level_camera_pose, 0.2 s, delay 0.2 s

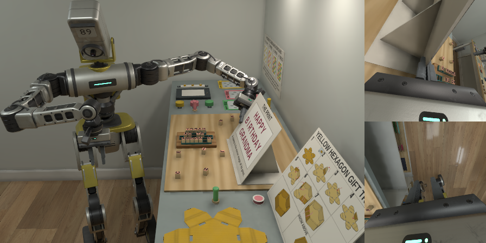R -332 684 1120, 0 100 0, -99 0 -17, 28. L 251 682 1428, -30 53 -79, -87 -50 0, 2. Base. Camera 790, -1 43 90, 100 3 0
R417671530500600500401500483028 L563670607470553421413450500002 B500500500

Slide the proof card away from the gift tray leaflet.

L567670623471553420413450498000
